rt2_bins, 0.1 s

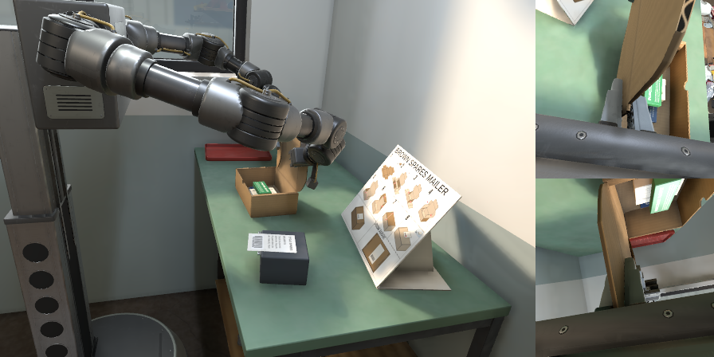R 626 -66 1017, -2 85 -53, -100 -3 -1, 3. L 617 106 1020, 2 -77 -64, -100 -3 0, 8. Base. Camera 244 -1074 1407, 25 89 -38, 97 -25 6

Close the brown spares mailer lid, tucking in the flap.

0 128 128 128 128 128 128 186 128 128 128 128 128 128 255 128 128 128
